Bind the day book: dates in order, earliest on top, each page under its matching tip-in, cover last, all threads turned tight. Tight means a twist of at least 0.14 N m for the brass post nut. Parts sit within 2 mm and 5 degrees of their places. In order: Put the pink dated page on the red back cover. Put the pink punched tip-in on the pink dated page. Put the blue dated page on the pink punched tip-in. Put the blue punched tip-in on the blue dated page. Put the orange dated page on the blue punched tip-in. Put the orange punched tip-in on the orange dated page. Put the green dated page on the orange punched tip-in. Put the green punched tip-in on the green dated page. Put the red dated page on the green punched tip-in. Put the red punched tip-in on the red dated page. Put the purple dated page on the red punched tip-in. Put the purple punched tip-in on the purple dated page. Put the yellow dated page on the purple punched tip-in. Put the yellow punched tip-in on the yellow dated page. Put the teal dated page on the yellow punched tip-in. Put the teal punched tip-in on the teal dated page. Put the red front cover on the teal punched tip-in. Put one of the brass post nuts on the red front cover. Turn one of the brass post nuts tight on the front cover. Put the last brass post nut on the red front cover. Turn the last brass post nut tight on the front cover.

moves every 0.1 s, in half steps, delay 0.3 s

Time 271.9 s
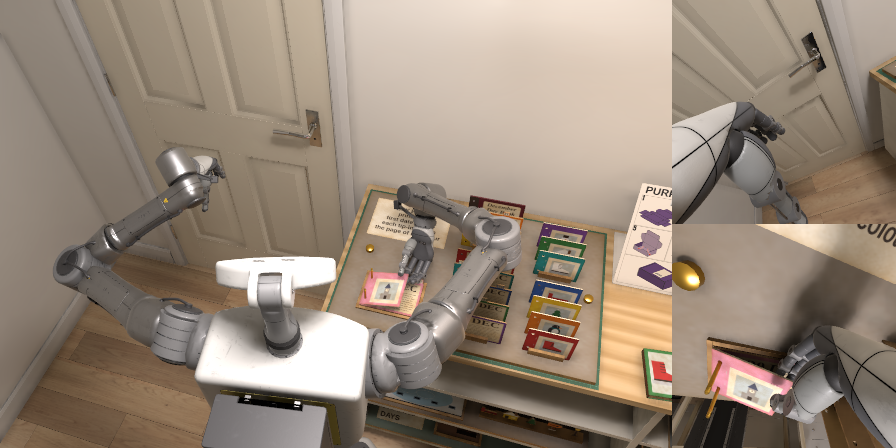C551 R527864494450517415533594499017t516533634i525568636m507567635r489567631e579791464 L399808531500600500485500401104t509510633i525388635m507387635r489387631e330798460

R529490492m500499500
R546476502
R556454513504498500500
R542420510519496498500
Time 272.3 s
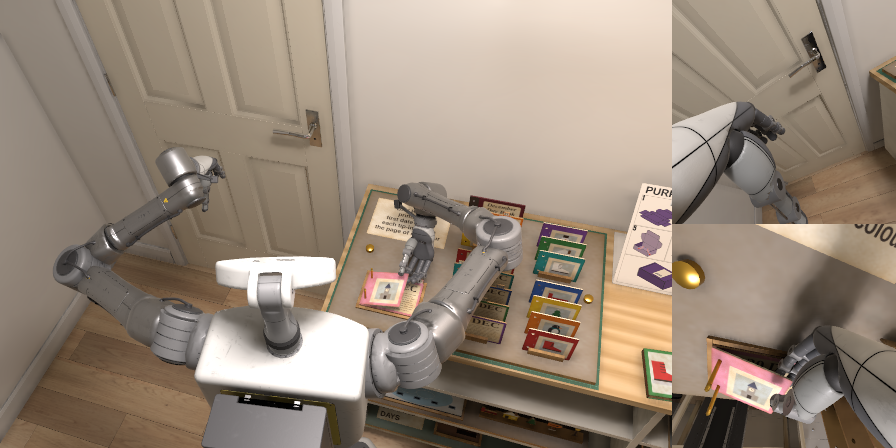C551 R528863494450517415533594499018t516533634i525568636m506568635r489567631e580791464 L399808531500600500485500401104t509510633i525388635m507387635r489387631e330798460

R520398500531496495500e546416465 Le504502505
R507388491537494495500e549408457
R508394488537494495500
R518410486536494497500
